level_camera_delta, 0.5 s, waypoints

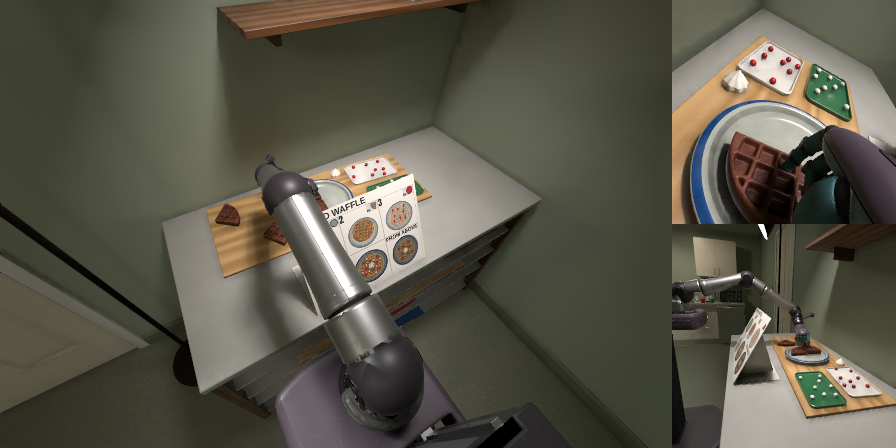R -113 750 770, 1 98 21, 93 -9 37, 38, tips 15 11 124, 15 83 125, 7 45 64, -10 42 57, -22 41 51. Base. Camera 806, 0 76 65, 100 0 0

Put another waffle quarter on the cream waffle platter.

R504512500500500500485t500507499i501492500m500500500r500500500l501500500 B500500500
